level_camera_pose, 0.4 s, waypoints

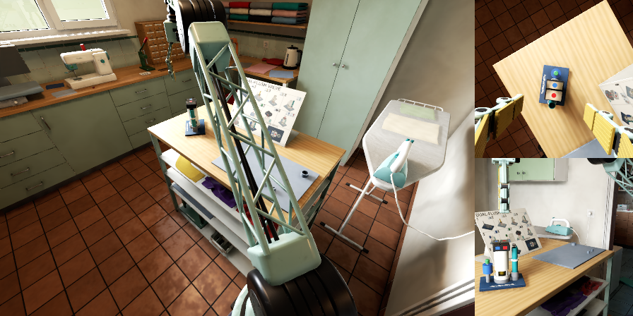R -264 319 1059, 0 100 2, 99 0 17, 120. Camera 642, 0 64 77, 100 0 0
R434580515500600502599500517120

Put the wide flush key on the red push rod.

R434579515500600503599499517120
